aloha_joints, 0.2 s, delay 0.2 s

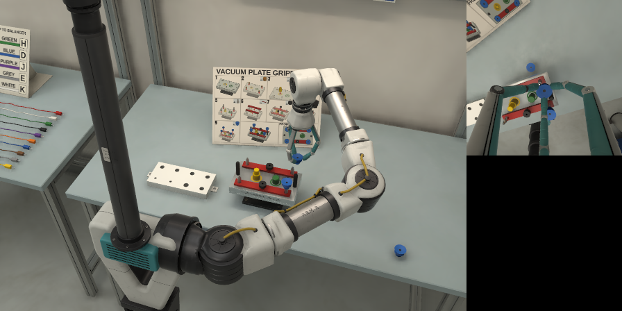R joints 98 49 -77 81 -90 106 -9, 590 -270 180, 0 0 -100, -76 -65 0, 27, tips 0 -19 198, 18 10 198, -17 9 198. Torso joints 314. Base. Camera -538 -441 1246, 69 24 -68, 31 -95 -2
[1.703, 0.859, -1.350, 1.410, -1.579, 1.849, -0.160, 0.15, 0.000, -0.019, 0.198, 0.018, 0.010, 0.198, -0.017, 0.009, 0.198, 0.314, 0.000, 0.000, 0.000]

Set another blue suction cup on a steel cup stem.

[1.691, 0.847, -1.354, 1.422, -1.577, 1.830, -0.134, 0.07, 0.000, -0.011, 0.196, 0.006, 0.003, 0.194, -0.005, 0.002, 0.194, 0.315, 0.000, 0.000, 0.000]
